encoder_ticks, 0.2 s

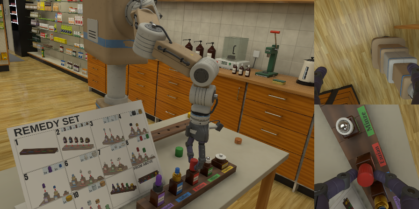R joints 119 122 -128 66 -71 -8 138, 21 -698 99, 0 0 -100, -18 -98 0, 24, tips 0 -22 145, 0 18 146. L joints -26 147 34 114 -59 40 -114, 344 322 418, 0 0 -100, 0 -100 0, 126, tips 0 75 146, 0 -74 147. Torso joints 687. Base. Camera -454 -1267 547, 46 82 -33, 88 -47 6
3397,3431,586,2794,1236,1961,3619,24,0,-22,145,0,18,146,1750,3719,2436,3349,1376,2507,757,126,0,75,146,0,-74,147,687,0,0,2048

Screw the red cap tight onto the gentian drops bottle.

3345,3412,568,2816,1276,2007,3424,28,0,-24,145,0,21,146,1750,3718,2435,3349,1376,2507,755,126,0,75,146,0,-74,147,687,0,0,2048
